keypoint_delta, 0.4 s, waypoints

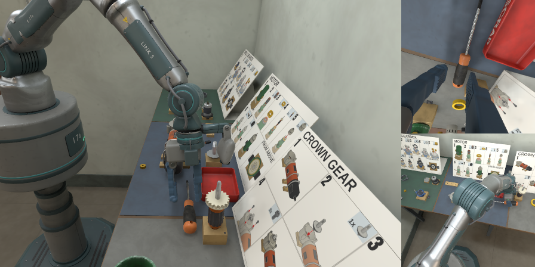R 4 448 481, 11 96 -26, 99 -10 8, 44. Base. Camera 513, 2 48 88, 100 -4 0

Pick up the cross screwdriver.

R502544497500499499500498499 B500500500
